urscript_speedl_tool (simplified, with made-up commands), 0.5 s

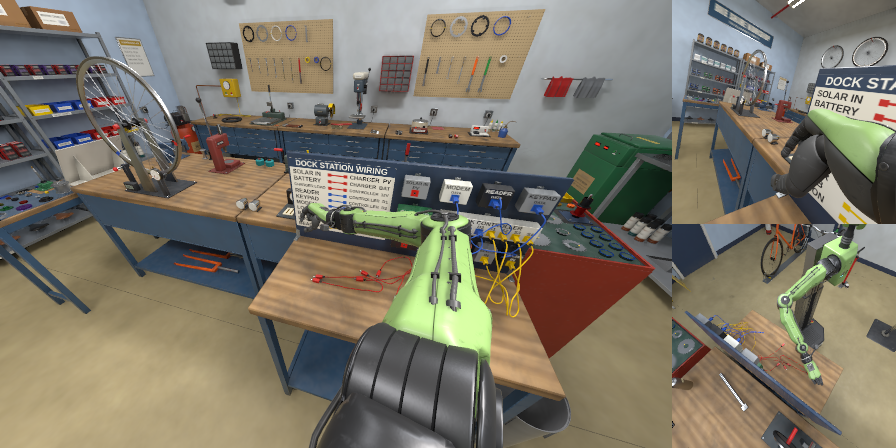R -117 485 677, -58 78 22, -39 -50 77, 16, tips 15 25 124, 15 69 125, 6 44 75, -10 40 66. Base. Head -60 36. Camera 702, 0 58 81, 100 0 0

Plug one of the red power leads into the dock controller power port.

speedl(in_tool([-0.183, -0.184, -0.010, 0.48, -0.09, -0.46]), a=5)
rq_move(211)
set_thumb([0.000, 0.000, 0.000])
set_index([0.000, 0.000, 0.000])
set_middle([0.000, 0.000, 0.000])
set_ring([0.000, 0.000, 0.000])
set_base([0.000, 0.000, 0.000])
set_head([0.00, 0.00])
